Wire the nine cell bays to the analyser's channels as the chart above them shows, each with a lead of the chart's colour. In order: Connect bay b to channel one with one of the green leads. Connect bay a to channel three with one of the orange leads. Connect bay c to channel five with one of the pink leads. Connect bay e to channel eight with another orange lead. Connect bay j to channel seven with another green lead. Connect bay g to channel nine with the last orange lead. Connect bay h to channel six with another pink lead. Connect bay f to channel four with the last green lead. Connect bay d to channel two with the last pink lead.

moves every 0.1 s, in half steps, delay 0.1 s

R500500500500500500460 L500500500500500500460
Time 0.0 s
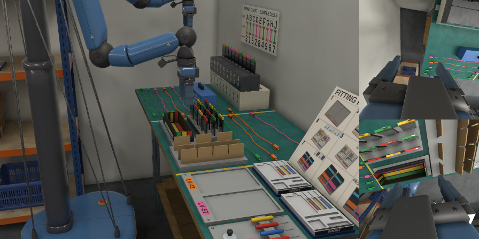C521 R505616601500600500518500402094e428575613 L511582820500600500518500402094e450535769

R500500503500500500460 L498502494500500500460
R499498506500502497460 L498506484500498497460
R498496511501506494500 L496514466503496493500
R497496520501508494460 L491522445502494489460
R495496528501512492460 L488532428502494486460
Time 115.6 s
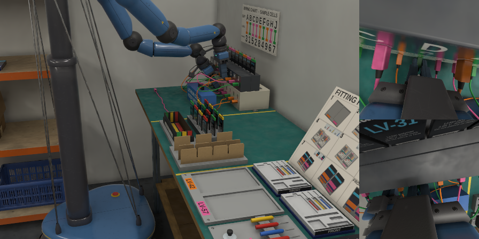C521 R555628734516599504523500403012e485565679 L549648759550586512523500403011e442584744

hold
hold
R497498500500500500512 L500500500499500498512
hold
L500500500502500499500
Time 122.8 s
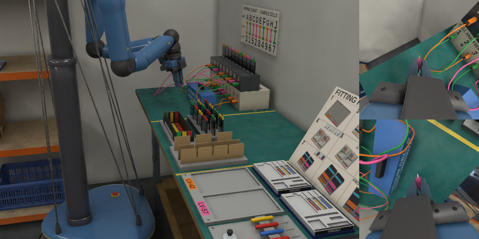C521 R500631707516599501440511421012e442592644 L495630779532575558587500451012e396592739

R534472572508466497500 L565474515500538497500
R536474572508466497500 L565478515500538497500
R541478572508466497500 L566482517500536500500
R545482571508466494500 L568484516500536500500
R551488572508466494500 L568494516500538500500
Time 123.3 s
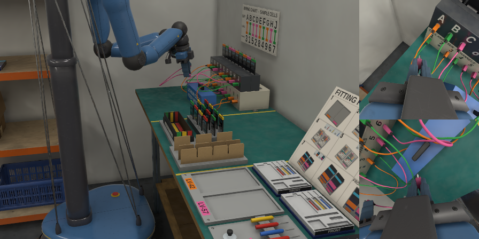C521 R510624727517598513469518407012e452588657 L513624783551575543565500424012e405592740

R555492571509466496500 L565510515500538500500
R558494572509466496500 L556536514500534500500
R561496572509466496500 L548562513500532500500
R567502570509468496500 L541574510502530499500
R571508565510468497500 L536576506502528499500
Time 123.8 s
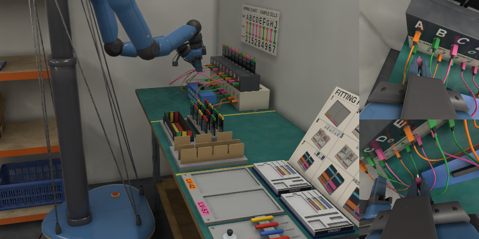C521 R527623747514596526502526403012e465580671 L529634787562575524536500407012e417591744

R570518551509472499500 L534564493500520500500
R566524534506480498500 L532548480500512500500
R547522518503488498500 L526532474
R529514506503494498500 L517518478
R513506501 L506506488
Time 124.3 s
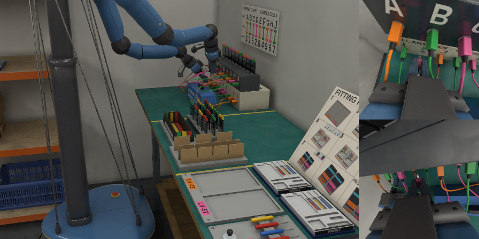C521 R543628758509594533521531407012e481566682 L538647784565574516523501403012e426589748

hold
hold
hold
hold
R507500500 L507500500
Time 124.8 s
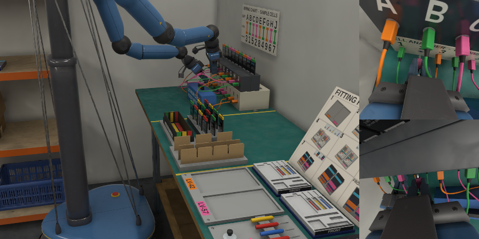C521 R544628758510594534522531408012e482565682 L539648783565574516523500403012e427589747

R514500502498500501500 L514500502
R518498504 L518498504
R518498504 L521498505
R518500504 L521500505
R522500507 L521498505
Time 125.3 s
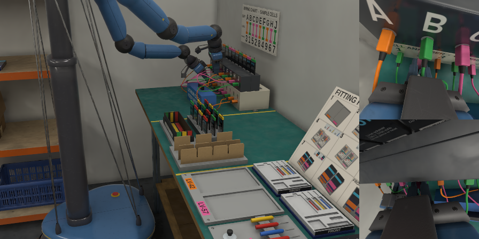C521 R547628759509594533521531407012e485561684 L542648784565575516523500403012e430588749

R525500507 L523500505
R525500507 L526500509
R525500507 L525500507
R522500507 L522500507
R512500504 L511500505
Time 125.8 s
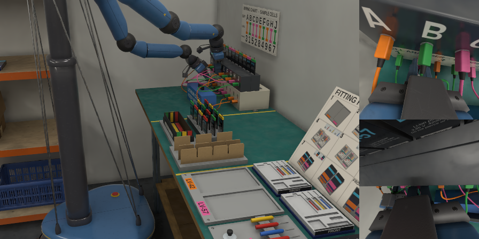C521 R549628759508594533521530407012e489555687 L544648784564575516523501403012e434587750

R506500501 L504498502
R500500500 L500498500
R497500500 L497498500
R497500500 L497498500
hold
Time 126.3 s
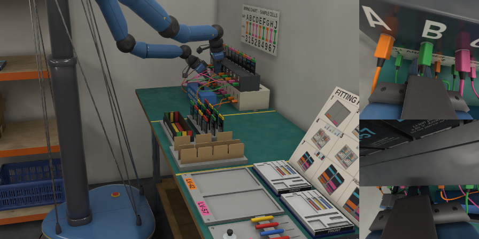C521 R549628759509594533521531407012e487559685 L544648784565574516523500403012e432588749

hold
hold
R496500498
R494500499
R492500499
hold
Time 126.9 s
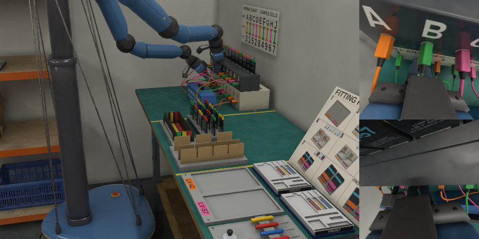C521 R549628759510594533521531407012e486560685 L544648784565574516523500403012e432588749

hold
R497498500500500500500
hold
hold
hold
R497498500
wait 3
R497498500500500500512 L494498499500500500512
hold
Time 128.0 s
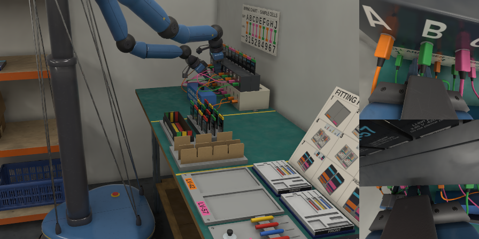C521 R549628759510594534521531407012e486560685 L544648784565574516523500403012e432588749

hold
L497498500
hold
R500498500
hold
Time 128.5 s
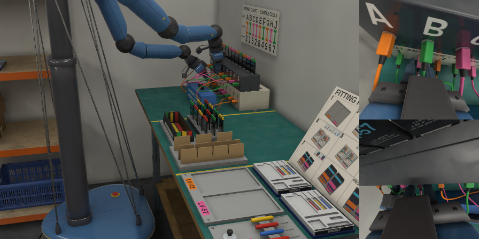C521 R549628759510594534521531407024e486560685 L543648784565574516523500403023e431588749

R499494498 L497494500
R493484493 L490488497
R485470482498498501500 L477474495
R475456469497500500500 L464456491498500501500
R463456451495502496500 L453444489
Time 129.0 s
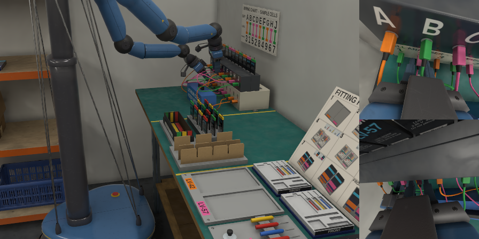C521 R547625757510594533522531407024e484563683 L541645784565574516523500403024e428589748

R448470434490504493500 L448438488500502500500
R440478425489506491500 L442436487500502503500
R437482425489506491500 L436434489497500507500
R438484423489504491500 L429440494497498510500
R438484423489504491540 L424446497496496515540
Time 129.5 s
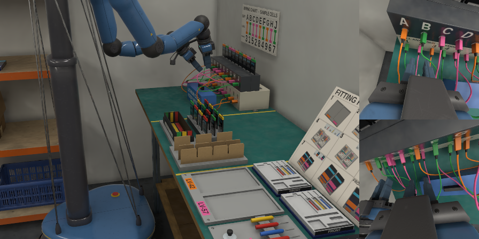C521 R533616740518595525520522404024e469579670 L526628780563576514522500403024e415592743

R438484423487504489540 L418450499496496518540
R438484423489504488540 L415454501495496521540
R440482425489504488540 L414458500495494521540
R440482425488502486540 L413460498495494521540
R442484428490502485540 L416464498495494521539
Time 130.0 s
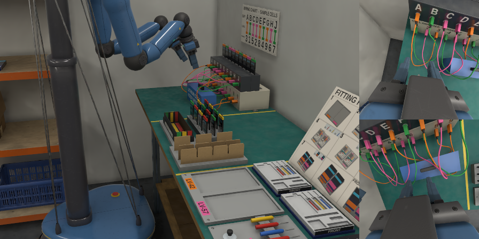C521 R516611719529595515518511402045e452589655 L503614780550586513527500404055e406592741

R449486435491502487534 L426468499496494518500
R461490452493502490500 L444478500495494513500
R475494469 L464486501497496510500
R488498484496500498500 L483494500
L496498501500500503500
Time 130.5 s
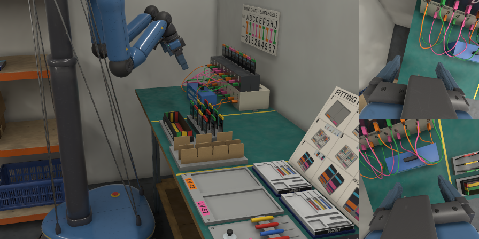C521 R504608704538592509517502402093e440592642 L485607779537592512531500405094e403592739

R500500500 L500500503
hold
L500500500
hold
hold
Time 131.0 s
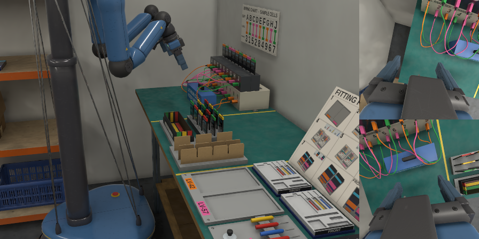C521 R504607704539592508517501402093e440592642 L485607780536593512531500405094e403592739

R502500499 L502500499
hold
R502500499
hold
hold
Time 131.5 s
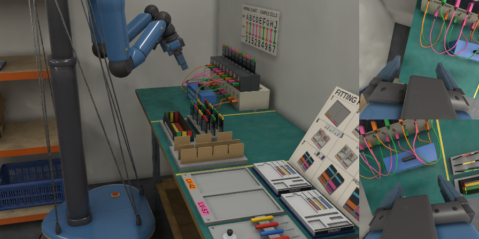C521 R504608703539592508517501402093e440592642 L485607780536593512531500405094e403592739

hold
hold
hold
hold
hold
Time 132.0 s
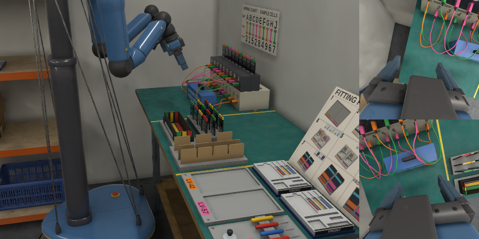C521 R504608703539592508517501402093e440592642 L485607780536593512531500405094e403592739

done
